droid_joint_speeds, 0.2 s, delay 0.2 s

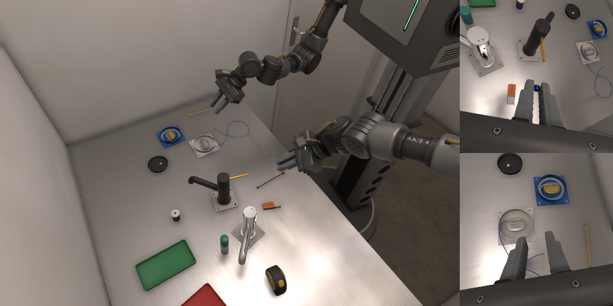R joints 16 0 -23 97 41 -73 146, 605 -187 144, 62 -4 -78, 20 -96 21, 26. L joints 80 48 -111 120 -26 -38 -59, 529 195 217, 55 -35 -76, -35 -92 17, 9. Torso joints 945. Base. Camera 859 646 928, -22 -59 -77, -93 36 0

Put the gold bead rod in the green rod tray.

[0.34, -0.16, 0.91, -0.56, -0.40, 0.01, -0.05, 0.77, 0.00, 0.00, 0.00, 0.01, 0.00, -0.01, 0.00, 1.00, 0.000, 0.000, 0.000, 0.00]
